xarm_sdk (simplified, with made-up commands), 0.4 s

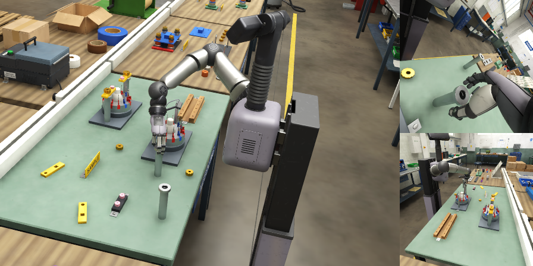R 360 -17 129, 0 0 -100, -34 94 0, 56, tips 13 5 105, 19 73 105, 5 74 105, -9 34 55. Base. Camera 36 1288 1000, 12 -85 -51, -97 -21 11
arm.set_servo_cartesian([359.6, -17.3, 128.8, -180.0, 0.1, -160.1])
arm.set_gripper_position(595)
arm.move_thumb(12.5, 4.7, 104.7)
arm.move_index(19.4, 73.3, 105.4)
arm.move_middle(5.0, 74.1, 105.0)
arm.move_ring(-8.6, 33.8, 55.2)
base.move(0.0, 0.0, 0.0)

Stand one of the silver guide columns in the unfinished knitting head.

arm.set_servo_cartesian([359.6, -17.3, 128.9, -180.0, 0.1, -160.1])
arm.set_gripper_position(491)
arm.move_thumb(12.6, 9.6, 104.7)
arm.move_index(19.8, 66.7, 105.4)
arm.move_middle(4.9, 67.7, 105.0)
arm.move_ring(-8.6, 33.8, 55.3)
base.move(-0.2, -0.2, 0.0)
